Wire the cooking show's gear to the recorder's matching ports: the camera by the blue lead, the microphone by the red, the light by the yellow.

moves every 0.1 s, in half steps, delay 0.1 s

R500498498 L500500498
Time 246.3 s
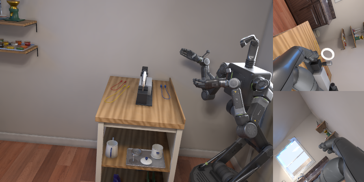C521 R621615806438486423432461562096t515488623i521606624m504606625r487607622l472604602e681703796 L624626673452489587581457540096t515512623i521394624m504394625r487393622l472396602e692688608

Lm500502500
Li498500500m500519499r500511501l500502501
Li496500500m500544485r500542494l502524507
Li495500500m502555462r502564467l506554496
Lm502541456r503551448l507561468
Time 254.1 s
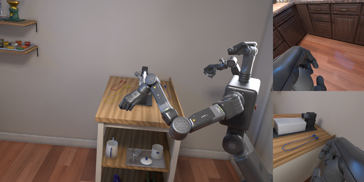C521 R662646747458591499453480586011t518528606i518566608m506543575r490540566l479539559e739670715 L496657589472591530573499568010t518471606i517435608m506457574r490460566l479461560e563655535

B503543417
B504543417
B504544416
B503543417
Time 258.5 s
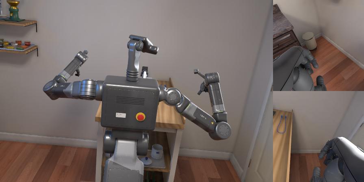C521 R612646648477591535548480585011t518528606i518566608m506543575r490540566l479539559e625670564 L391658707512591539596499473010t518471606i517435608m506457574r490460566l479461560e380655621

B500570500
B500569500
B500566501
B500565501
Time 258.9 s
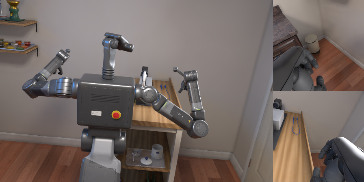C521 R581646647477591535548480585011t518528606i518566608m506543575r490540566l479539559e595670564 L361658706512591539596499473010t518471606i517435608m506457574r490460566l479461560e349655620

B500564500
B500561500
B500558500
B500555500
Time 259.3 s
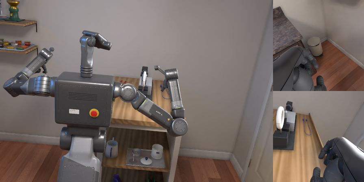C521 R554646647477591535548479585011t518528606i518566608m506543575r490540566l479539559e568670563 L333658705512591539596499473010t518471606i517435608m506457574r490460566l479461560e322655619

B500552500
B500547500
B500543500
B500539500
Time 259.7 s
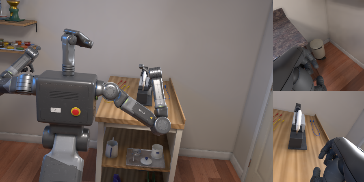C521 R533646646477591535548479585011t518528606i518566608m506543575r490540566l479539559e547670563 L312658705512591539596499473010t518471606i517435608m506457574r490460566l479461560e301655619

B500534500
B500529500
B500524501
B500519501
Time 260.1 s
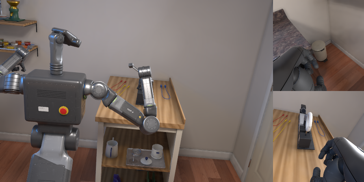C521 R519646646477591535548479585011t518528606i518566608m506543575r490540566l479539559e533670563 L299658705512591539596499473010t518471606i517435608m506457574r490460566l479461560e288655619

B500514500
B500509499
hold
B501501497
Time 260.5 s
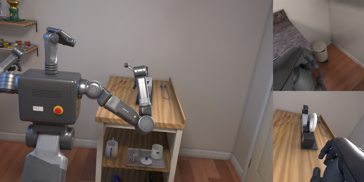C521 R515646646477591535548479585011t518528606i518566608m506543575r490540566l479539559e529670563 L294658705512591539596499473010t518471606i517435608m506457574r490460566l479461560e284655619

B502502491
B504505483
B506507475
B507509468
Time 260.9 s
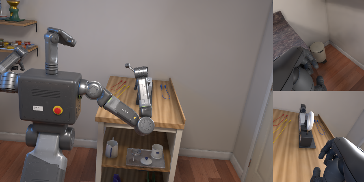C521 R518646642479591536552480583011t518528606i518566608m506543575r490540566l479539559e527670558 L300657711513591539595500469010t518471606i517435608m506457574r490460566l479461560e284655626

B509510462
B510512456
B512514450
B513515445
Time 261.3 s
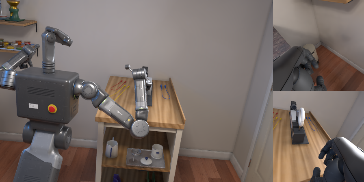C521 R521646630484591538563480575011t518528606i518566608m506543575r490540566l479539559e519670546 L315657728518591537590499457010t518471606i517435608m506457574r490460566l479461560e288655645

B514516440
B515517434
B517519429
B518520427
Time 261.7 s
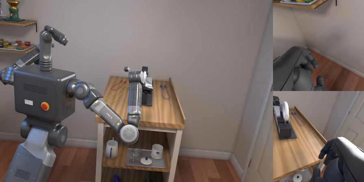C521 R524646613492591541576480561011t518528606i518566608m506543575r490540566l479539559e505670530 L340657748525591532580499440010t518471606i517435608m506457574r490460566l479461560e298655673

B518520423
B519521420
B520521418
B520522418
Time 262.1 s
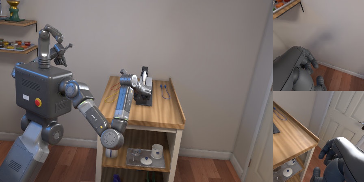C521 R522646591502591542589479541011t518528606i518566608m506543575r490540566l479539559e484670516 L376658767532591525563499422010t518471606i517435608m506457574r490460566l479461560e317655704

B520522417
B520522416
B520522416
B519521419
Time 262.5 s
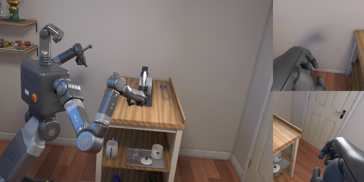C521 R514646569512591540596480518011t518528606i518566608m506543575r490540566l479539559e459670506 L418658776538591516541499409010t518471606i517435608m506457574r490460566l479461560e344655730

B519521420
B519520423
B518520425
B517519429
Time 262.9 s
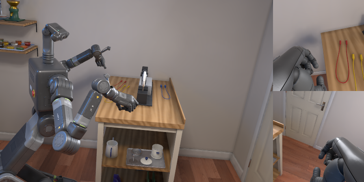C521 R502646551521591536598480494011t518528606i518566608m506543575r490540566l479539559e433670503 L458658775540591507519499402010t518471606i517435608m506457574r490460566l479461560e376655748

B516518433
B515516438
B513515443
B512514448
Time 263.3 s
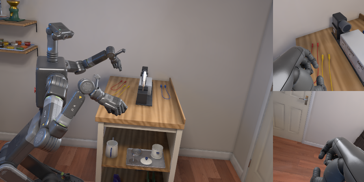C521 R490646539528591531595480475011t518528606i518566608m506543575r490540566l479539559e413670504 L490658767541591499499499400010t518471606i517435608m506457574r490460566l479461560e404655756

B510513454
B509511460
B508509466
B506507473
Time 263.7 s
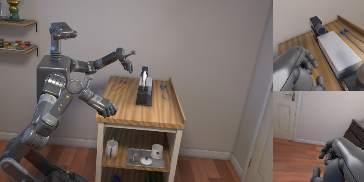C521 R480646533531591527591480463011t518528606i518566608m506543575r490540566l479539559e400670508 L509658759540591494486499401010t518471606i517435608m506457574r490460566l479461560e423655759

B504505480
B503504488
B502502495
hold
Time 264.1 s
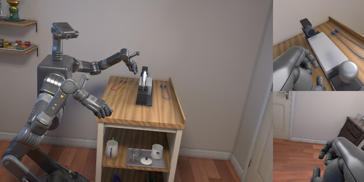C521 R477646531533591526589480460011t518528606i518566608m506543575r490540566l479539559e395670510 L516658756540591492482499402010t518471606i517435608m506457574r490460566l479461560e429655759

hold
hold
R498498502 L501506520498492500500
R497498505 L502516544498482498500
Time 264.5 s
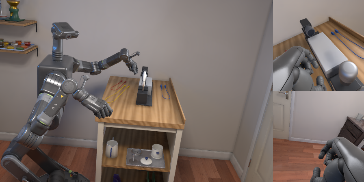C521 R477646530532591526589480460011t518528606i518566608m506543575r490540566l479539559e396670509 L515658757540591493484499401010t518471606i517435608m506457574r490460566l479461560e429655759

R495498507 L504528568496472499500
R493498509 L506534586493464497500
R491498509500502500500 L507540604493456497500
R489498510 L507544616493450495500
